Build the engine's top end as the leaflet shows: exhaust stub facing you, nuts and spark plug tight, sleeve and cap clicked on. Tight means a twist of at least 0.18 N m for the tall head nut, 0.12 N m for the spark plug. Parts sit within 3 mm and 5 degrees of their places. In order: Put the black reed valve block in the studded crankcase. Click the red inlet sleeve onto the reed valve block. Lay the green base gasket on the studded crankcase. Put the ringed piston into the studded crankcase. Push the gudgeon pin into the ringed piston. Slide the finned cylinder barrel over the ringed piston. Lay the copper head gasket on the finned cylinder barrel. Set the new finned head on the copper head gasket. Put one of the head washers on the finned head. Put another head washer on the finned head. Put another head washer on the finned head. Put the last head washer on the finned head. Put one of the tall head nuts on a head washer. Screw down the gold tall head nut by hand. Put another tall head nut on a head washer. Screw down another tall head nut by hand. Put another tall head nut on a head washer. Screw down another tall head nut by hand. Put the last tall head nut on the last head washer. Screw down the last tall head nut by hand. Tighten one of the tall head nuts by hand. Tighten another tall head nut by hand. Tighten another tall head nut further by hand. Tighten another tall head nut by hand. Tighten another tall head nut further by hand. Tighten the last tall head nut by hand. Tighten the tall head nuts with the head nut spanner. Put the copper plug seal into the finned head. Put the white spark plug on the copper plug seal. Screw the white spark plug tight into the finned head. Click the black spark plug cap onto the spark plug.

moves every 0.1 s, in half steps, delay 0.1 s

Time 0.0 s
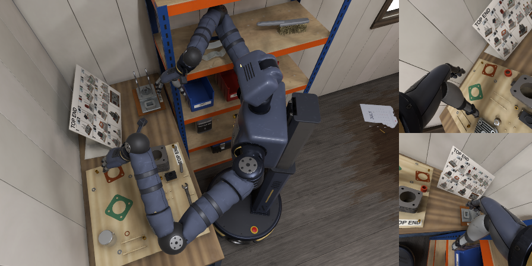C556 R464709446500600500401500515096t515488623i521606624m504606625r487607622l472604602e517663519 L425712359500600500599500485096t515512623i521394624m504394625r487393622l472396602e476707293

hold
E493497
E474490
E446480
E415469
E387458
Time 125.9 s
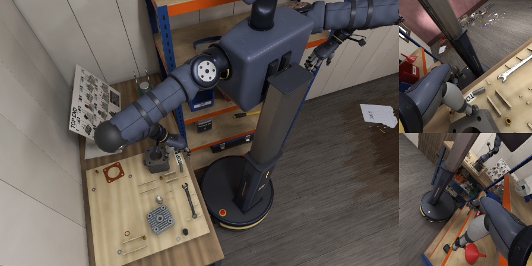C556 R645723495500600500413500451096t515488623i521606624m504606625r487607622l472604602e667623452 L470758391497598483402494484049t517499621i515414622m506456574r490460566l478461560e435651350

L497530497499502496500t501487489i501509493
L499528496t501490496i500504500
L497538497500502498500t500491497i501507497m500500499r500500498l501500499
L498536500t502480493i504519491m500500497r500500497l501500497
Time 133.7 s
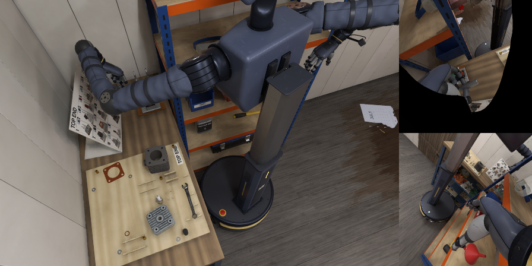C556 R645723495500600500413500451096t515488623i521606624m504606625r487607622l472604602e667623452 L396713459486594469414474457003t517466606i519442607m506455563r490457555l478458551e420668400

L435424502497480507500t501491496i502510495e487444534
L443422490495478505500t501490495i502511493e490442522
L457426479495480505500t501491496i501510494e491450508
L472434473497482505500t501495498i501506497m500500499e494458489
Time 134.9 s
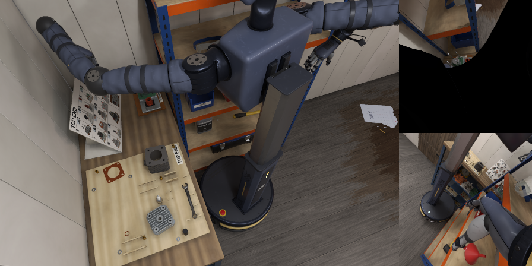C556 R645723495500600500413500451096t515488623i521606624m504606625r487607622l472604602e667623452 L378684452490592461431466436003t517467606i518442607m507455562r490457555l478458551e416647403

B500500496
B500500485
B500500469
R502500500 L503498503 B500500453
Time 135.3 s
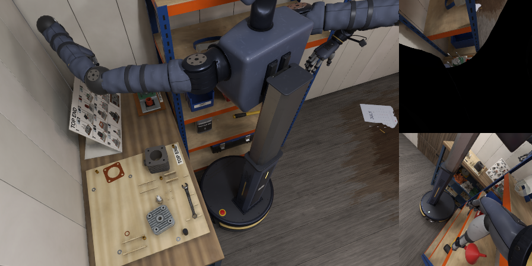C556 R646723493500600500412500453096t515488623i521606624m504606625r487607622l472604602e668623451 L378684455490592461430466438003t517467606i518442607m507455562r490457555l478458551e416647405

L503498505 B500500442
R504502499 L504498505 B500500434
B500500431
B500500432
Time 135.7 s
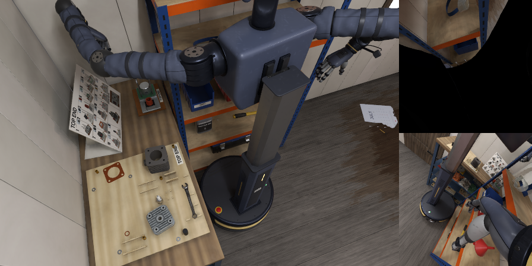C556 R656723477500600500405500468096t515488623i521606624m504606625r487607622l472604602e671623431 L386684484483592464420466450003t517467606i518442607m507455562r490457555l478458551e415647429

B500500438
B500500447
B500500459
L499500498 B500500474
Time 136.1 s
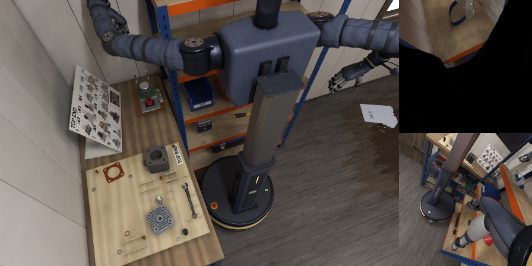C556 R665723456500600500401500486096t515488623i521606624m504606625r487607622l472604602e671623409 L401684514477592467412465466003t517467606i518442607m507455562r490457555l478458551e419647455

R498498501 L498500497
R498498504 L496500495
L495500496502500499500
hold
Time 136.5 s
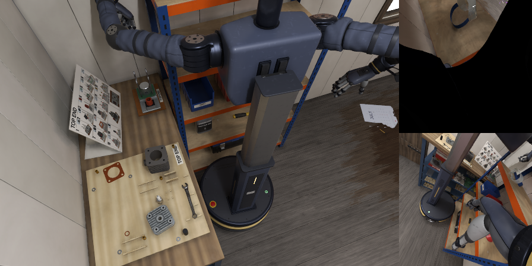C556 R667723451500600500400500491096t515488623i521606624m504606625r487607622l472604602e670623403 L406684521475591468411465470003t517467606i518442607m507455562r490457555l478458551e420647461

hold
R502502499 L503500500
hold
hold
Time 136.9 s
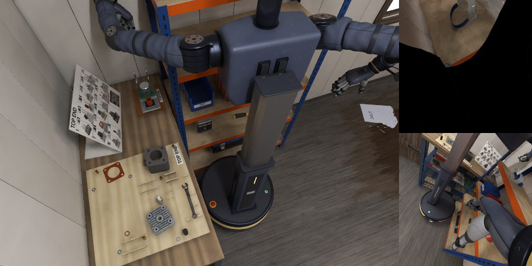C556 R666723452500600500400500491096t515488623i521606624m504606625r487607622l472604602e670623404 L405684520475592469411466470003t517467606i518442607m507455562r490457555l478458551e420647460

hold
hold
R500506500e500506500 L500506500e500506500
R500518500e500518500 L500518500e500518500
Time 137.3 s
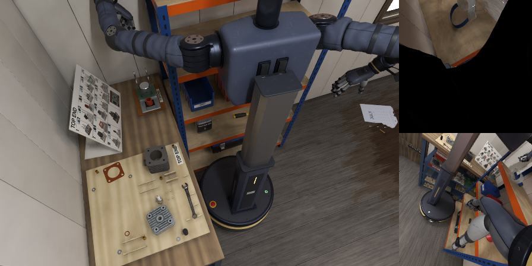C556 R666723452500600500400500491096t515488623i521606624m504606625r487607622l472604602e670623404 L405684520475592469411466470003t517467606i518442607m507455562r490457555l478458551e420647460

R500530500e500530500 L500530500e500530500
R500540500e500538500 L500538500e500538500
R500548500e501546502 L500548500e500544500
R500552500e504550502 L500552500e500548500
